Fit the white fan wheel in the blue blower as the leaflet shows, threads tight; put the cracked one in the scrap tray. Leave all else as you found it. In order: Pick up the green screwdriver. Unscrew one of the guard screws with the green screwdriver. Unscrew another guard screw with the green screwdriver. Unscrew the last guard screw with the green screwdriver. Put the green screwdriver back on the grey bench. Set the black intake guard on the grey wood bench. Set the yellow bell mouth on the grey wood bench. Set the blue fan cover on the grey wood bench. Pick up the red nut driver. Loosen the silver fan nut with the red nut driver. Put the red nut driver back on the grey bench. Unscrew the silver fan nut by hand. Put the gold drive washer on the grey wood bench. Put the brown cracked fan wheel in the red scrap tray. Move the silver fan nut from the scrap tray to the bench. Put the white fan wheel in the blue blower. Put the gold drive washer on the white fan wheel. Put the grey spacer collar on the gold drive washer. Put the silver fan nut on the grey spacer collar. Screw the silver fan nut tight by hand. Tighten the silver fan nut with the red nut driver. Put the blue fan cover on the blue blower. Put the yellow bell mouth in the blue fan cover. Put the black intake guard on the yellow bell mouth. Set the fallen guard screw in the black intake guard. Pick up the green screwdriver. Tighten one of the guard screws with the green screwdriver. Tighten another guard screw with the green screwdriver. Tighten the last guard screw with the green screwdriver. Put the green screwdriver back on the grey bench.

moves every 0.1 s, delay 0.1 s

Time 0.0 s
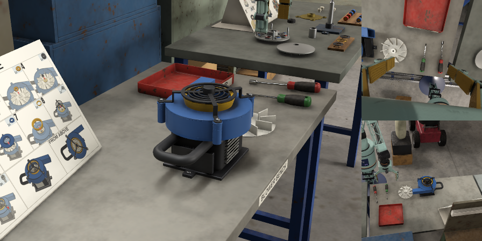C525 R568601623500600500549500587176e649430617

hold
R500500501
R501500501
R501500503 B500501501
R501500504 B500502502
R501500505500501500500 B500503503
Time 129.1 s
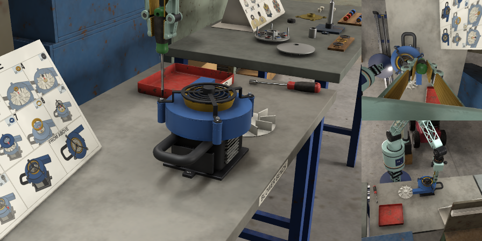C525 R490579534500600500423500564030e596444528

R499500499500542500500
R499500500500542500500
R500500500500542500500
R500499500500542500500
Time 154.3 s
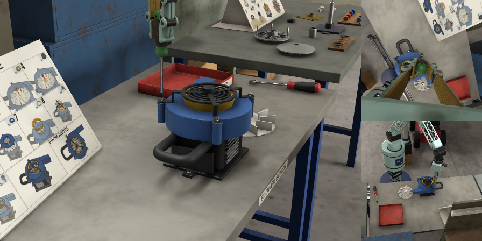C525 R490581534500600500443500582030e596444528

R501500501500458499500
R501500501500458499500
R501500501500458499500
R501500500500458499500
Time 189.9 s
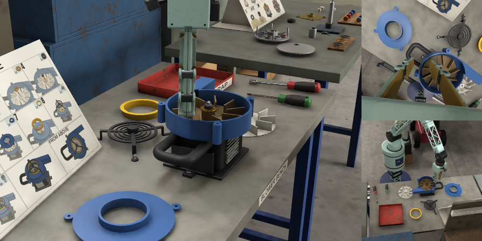C525 R505612512499600499504502600058e591448516

R532501547502503499500
R533500547502504498500
R533501546502504498500
R533500546501503498500
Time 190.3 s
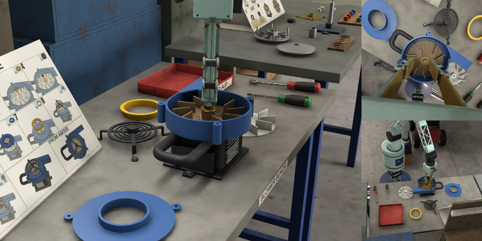C525 R518613531499600499509501600058e599442526

R533500546501503498500
R533500547501504498500
R526500537502503499500
R513501519
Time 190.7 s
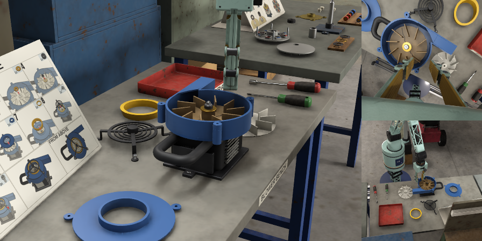C525 R532612550499600498514502599058e606438536

hold
hold
hold
R513500519501502499500
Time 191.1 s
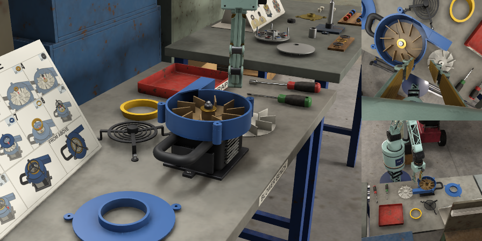C525 R534613552499600500514501599058e608437538

R526500537500503499500
R534501548500504500500
R533503546500504500500
R532506546501503500500
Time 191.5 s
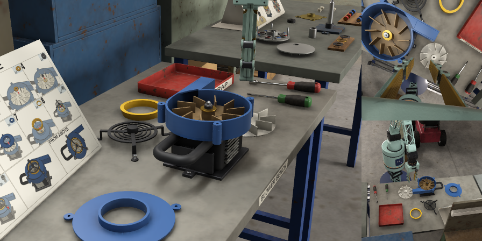C525 R544613566500600499518501598058e613435545

R532508547501503499500
R532512545502503499500
R532514545502504499500
R532514545502504499500
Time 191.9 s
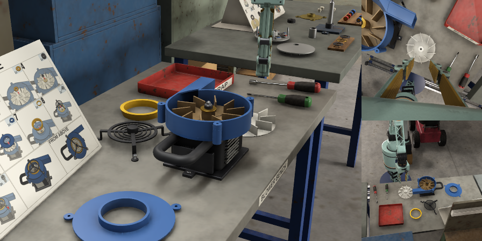C525 R558617585499600499522502597058e618435556

R532514545502503498500
R531514545502503498500
R532514545502503499500
R532514545502504499500
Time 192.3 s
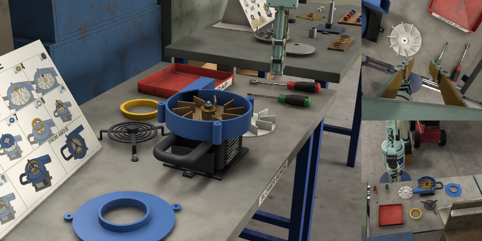C525 R571623603499600498527502596058e621436568

R532514545502504499500
R531514545502503498500
R532514545502503498500
R532514545503504499500
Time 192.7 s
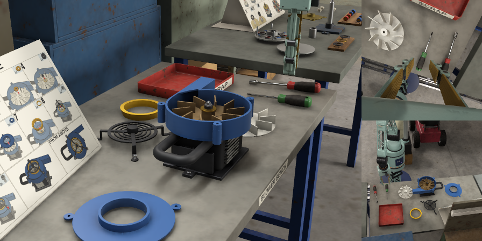C525 R585628622499600498532502595058e625440582

R532514545503504499500
R532515545502503499500
R530515544502503499500
R522517532
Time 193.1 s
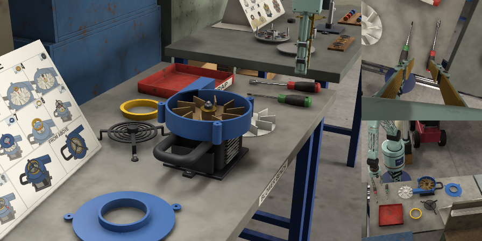C525 R598634640499600498536502593058e631444596

R512519518503502498500
R505514508503501498500
hold
hold
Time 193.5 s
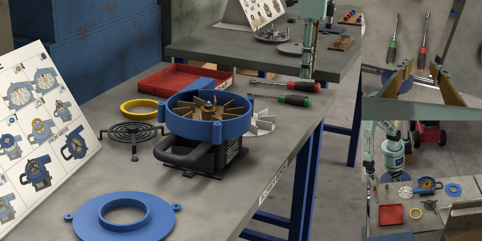C525 R603640647500600499538501592058e632449605

hold
hold
hold
R500514500
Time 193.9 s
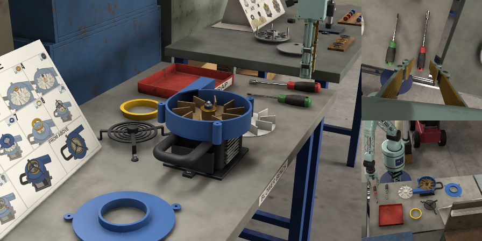C525 R603640647500600500538500592058e632449605

R500527500500499500500
R500533500
R500525499
R500514499
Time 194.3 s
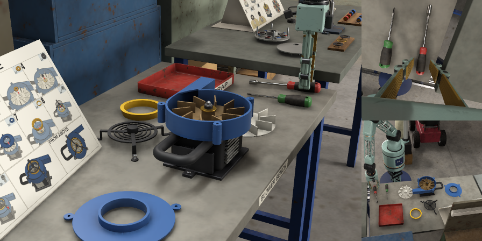C525 R603650647501600500537500593058e628455611

hold
R501500500
R500500500500500500460
R500501500500500500460
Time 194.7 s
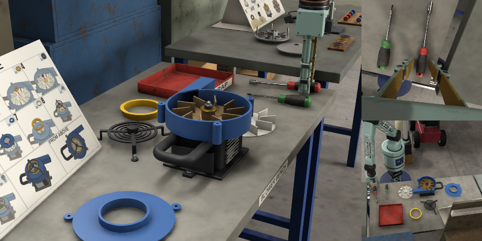C525 R603653647500600500537500593058e626457613

R500500500500500500460
R500500500500500500460
R500500500500500500462
hold
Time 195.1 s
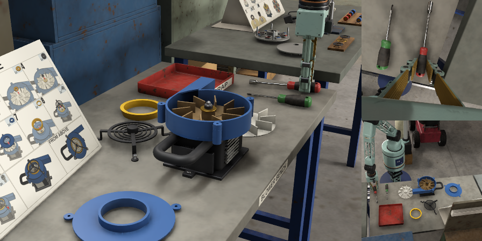C525 R603653646500600500537500593032e626457613

R500498500
R500488500
R500477500
R500473500
R500477500
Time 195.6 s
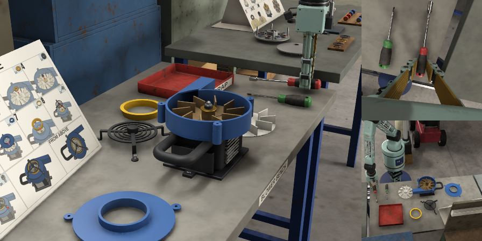C525 R603648646500600500537500593032e628454610

R500487500
hold
hold
hold
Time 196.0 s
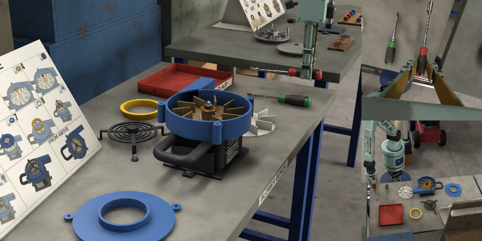C525 R603642646500600500537500593032e631450606

R497493485498504497500
R493485469496507492500
R490478456494510488500
R489476451492512486500
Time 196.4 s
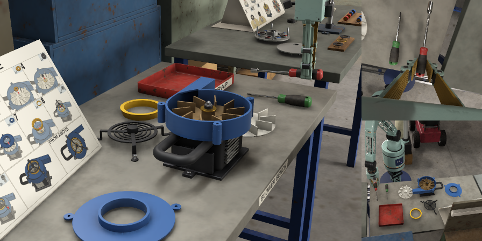C525 R602639641505600497542501591032e629449602

R487476448490513486500
R486475447489513486500
R484475448488513486500
R482475448486514486500
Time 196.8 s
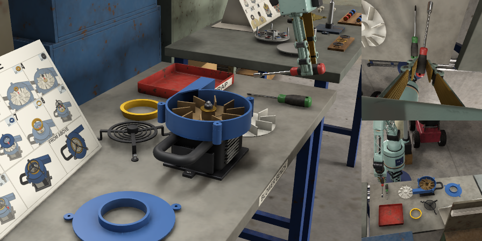C525 R597629620523596485557499582032e620446590

R479475449484515486500
R478475450483517486500
R477475450481518486500
R475476451480519486500
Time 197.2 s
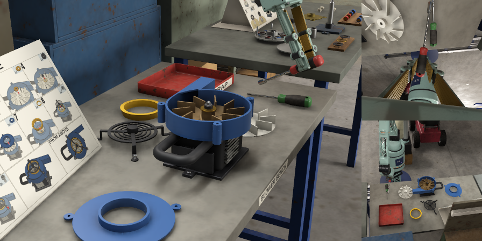C525 R588619599536586464572499569032e611450587

R474477454478520487500
R475478458476520488500
R477480462474521490500
R480483466474522490500
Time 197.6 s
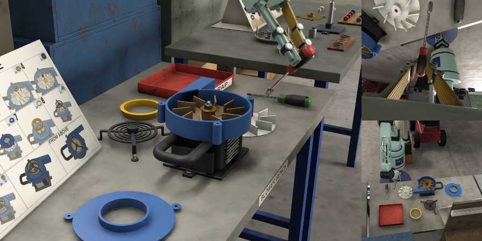C525 R578609581537566435587499549032e602458591

R483486471474522492500
R486490477474521493500
R490496487474521495500
R494502497474521496500
